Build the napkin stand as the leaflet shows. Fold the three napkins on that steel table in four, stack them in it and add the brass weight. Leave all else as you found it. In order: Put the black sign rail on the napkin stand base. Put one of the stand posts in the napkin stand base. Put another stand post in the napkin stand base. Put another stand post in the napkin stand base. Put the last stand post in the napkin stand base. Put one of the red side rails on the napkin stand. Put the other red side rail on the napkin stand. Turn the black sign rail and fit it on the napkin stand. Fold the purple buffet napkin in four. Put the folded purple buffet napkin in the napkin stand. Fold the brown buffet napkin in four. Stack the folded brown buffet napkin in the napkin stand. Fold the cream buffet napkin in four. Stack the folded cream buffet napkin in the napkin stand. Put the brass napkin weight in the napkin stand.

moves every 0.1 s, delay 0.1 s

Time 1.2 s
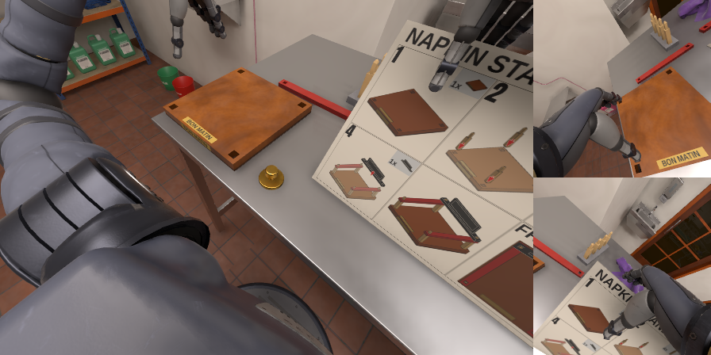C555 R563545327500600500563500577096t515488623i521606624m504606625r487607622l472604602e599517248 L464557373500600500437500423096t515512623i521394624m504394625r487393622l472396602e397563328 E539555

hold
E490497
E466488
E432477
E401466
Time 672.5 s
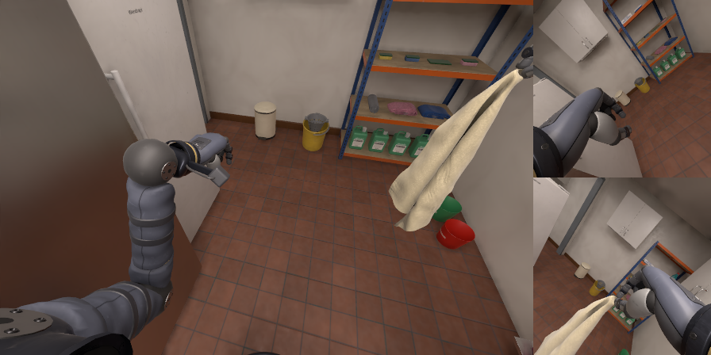C545 R596533336497587550494450587000t516540624i517555625m507545563r490543556l478541551e618577269 L473596352513593534465536414007t515469625i515437625m507457574r490460566l479461560e435631289 E514545

hold
hold
hold
hold
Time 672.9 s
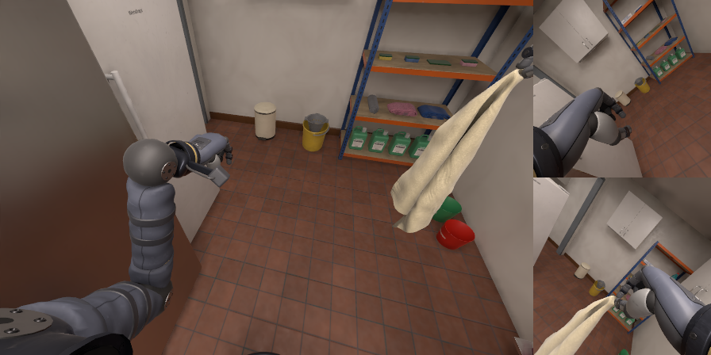C545 R596532336497587550494450586000t516540624i517555625m507545563r490543556l478541551e619577270 L473596353513593534465537414007t515469625i515437625m507457574r490460566l479461560e435631290 E514545

hold
hold
hold
hold
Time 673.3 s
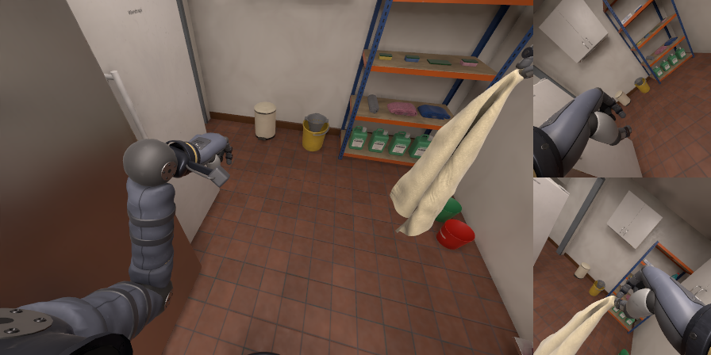C545 R596533336497587550494450586000t516540624i517555625m507545563r490543556l478541551e619577269 L473596353513593534465537414007t515469625i515437625m507457574r490460566l479461560e435631290 E514545

hold
hold
hold
hold
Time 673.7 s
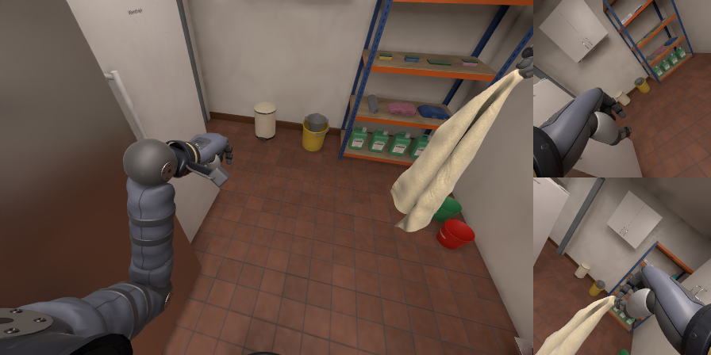C545 R596533336497587550494450586000t516540624i517555625m507545563r490543556l478541551e619577269 L473596353513593534465537414007t515469625i515437625m507457574r490460566l479461560e435631290 E514545

hold
hold
hold
hold
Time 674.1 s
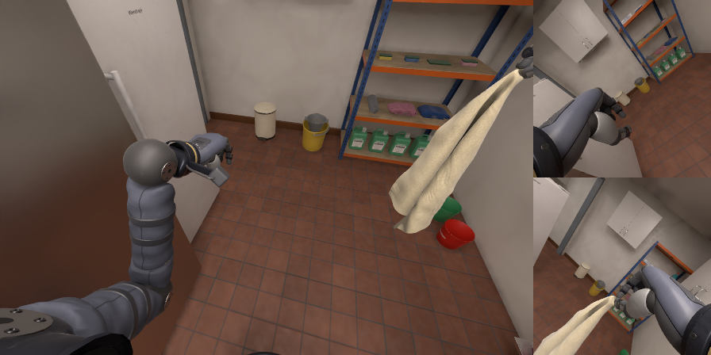C545 R596533336497587550494450586000t516540624i517555625m507545563r490543556l478541551e619577269 L473596353513593534465537414007t515469625i515437625m507457574r490460566l479461560e435631290 E514545

hold
hold
hold
hold
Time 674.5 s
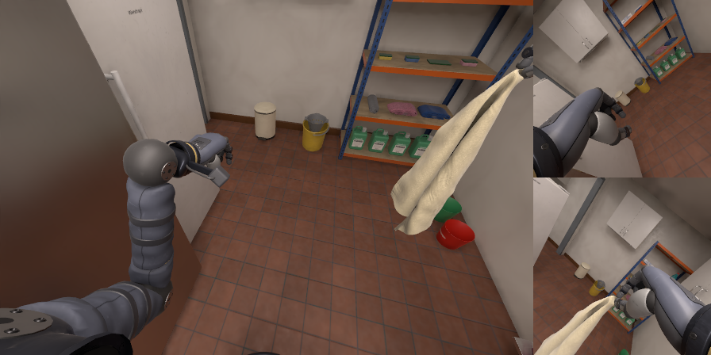C545 R596533336497587550494450586000t516540624i517555625m507545563r490543556l478541551e619577269 L473596353513593534465537414007t515469625i515437625m507457574r490460566l479461560e435631290 E514545

hold
hold
hold
hold
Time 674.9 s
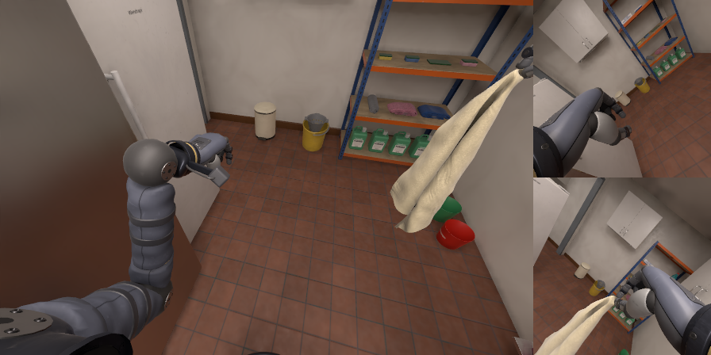C545 R596533336497587550494450586000t516540624i517555625m507545563r490543556l478541551e619577269 L473596353513593534465537414007t515469625i515437625m507457574r490460566l479461560e435631290 E514545

hold
hold
hold
hold
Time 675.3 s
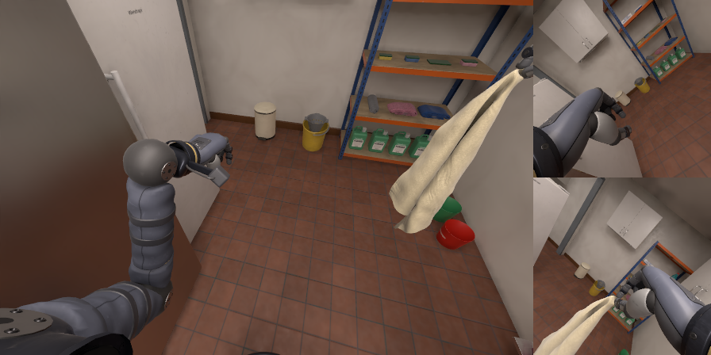C545 R596533336497587550494450586000t516540624i517555625m507545563r490543556l478541551e619577269 L473596353513593534465537414007t515469625i515437625m507457574r490460566l479461560e435631290 E514545

hold
hold
hold
hold
hold
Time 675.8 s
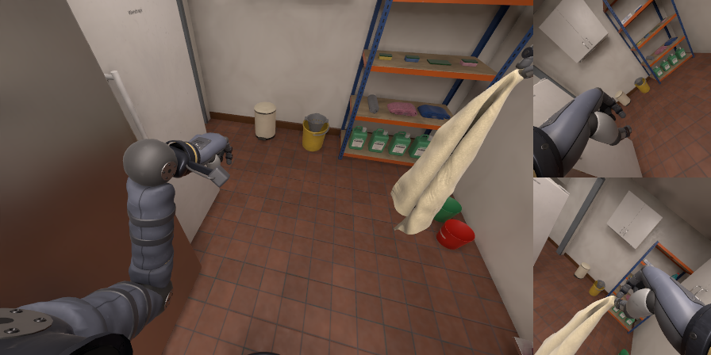C545 R596533336497587550494450586000t516540624i517555625m507545563r490543556l478541551e619577269 L473596353513593534465537414007t515469625i515437625m507457574r490460566l479461560e435631290 E514545

hold
hold
hold
hold
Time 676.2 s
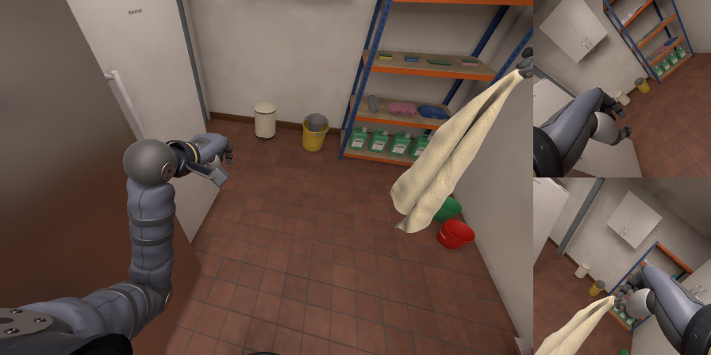C545 R596533336497587550494450586000t516540624i517555625m507545563r490543556l478541551e619577269 L473596353513593534465537414007t515469625i515437625m507457574r490460566l479461560e435631290 E514545

B501500499
B504500495
B508500489
B513500481
B518500474
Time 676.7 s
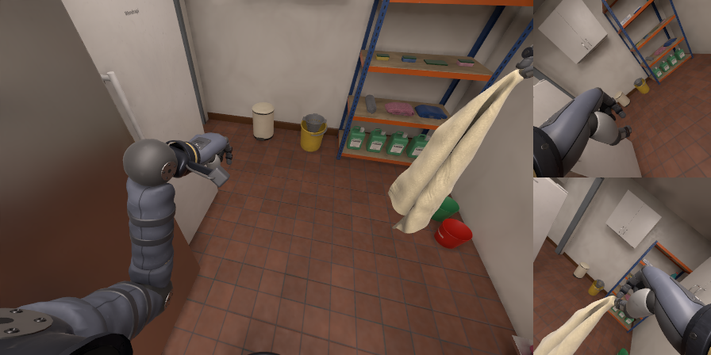C545 R596532336497587550494450586000t516540624i517555625m507545563r490543556l478541551e619577270 L473596353513593534465537414007t515469625i515437625m507457574r490460566l479461560e436631290 E514545

R502501501 B523499468
L502500501 B528499462
B532499457
B536498451
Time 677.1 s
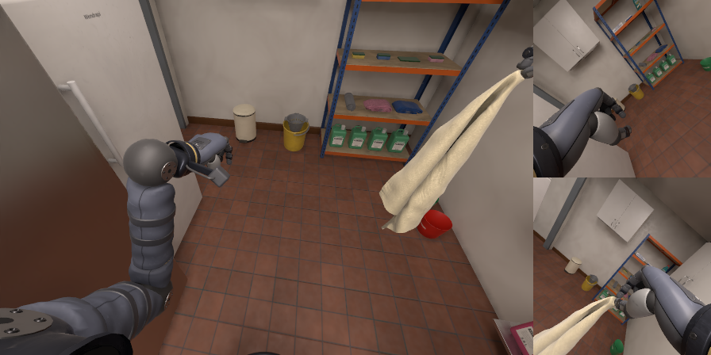C545 R596532336497587550494450586000t516540624i517555625m507545563r490543556l478541551e619577270 L473596353513593534465537414007t515469625i515437625m507457574r490460566l479461560e436631290 E514545

R501500501 B540498444
R502500500 B544498441
L502500501 B548497437
B551497430
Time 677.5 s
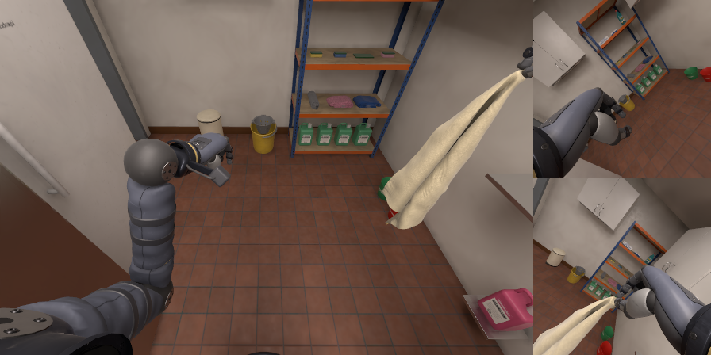C545 R596532336497587550494450586000t516540624i517555625m507545563r490543556l478541551e619577270 L473596353513593534465537414007t515469625i515437625m507457574r490460566l479461560e436631290 E514545

R502501500 B553496428
B555496425
B557496422
B559495421
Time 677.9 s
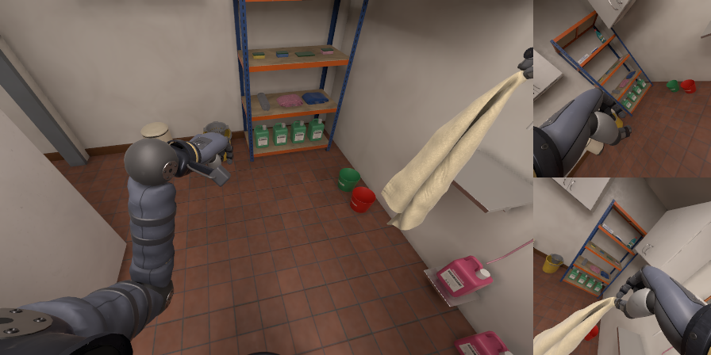C545 R596533336497587550494450586000t516540624i517555625m507545563r490543556l478541551e619577269 L473596353513593534465537414007t515469625i515437625m507457574r490460566l479461560e436631290 E514545

B560495418
L502500500 B561495418
B562495418
B562495417
